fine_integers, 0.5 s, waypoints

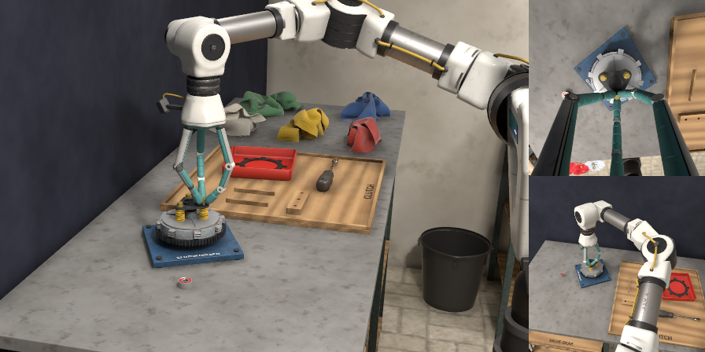R 637 7 104, 0 0 -100, -61 -79 0, 5, tips 0 -9 199, 8 3 199, -8 5 199. Base. Camera 274 1241 609, 18 -92 -34, -98 -20 2
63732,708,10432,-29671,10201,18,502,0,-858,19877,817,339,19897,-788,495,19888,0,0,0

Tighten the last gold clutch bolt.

63633,683,10459,-17291,26186,21,0,0,243,19475,-874,-359,19214,567,-403,19281,-3,84,2
